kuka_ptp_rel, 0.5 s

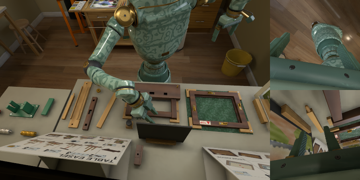R joints 49 55 -30 99 104 -89 5, 566 -307 946, 40 41 -82, -73 69 -1, 40. L joints 121 67 -94 139 146 -115 111, 327 251 1044, 0 0 -100, 0 -100 0, 110. Torso joints 291. Base. Camera 821 -456 1584, -56 17 -81, 39 92 -8

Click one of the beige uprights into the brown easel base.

R: PTP_REL {A1 -1.15, A2 -0.88, A3 -0.01, A4 -1.89, A5 -0.90, A6 1.39, A7 -2.57}
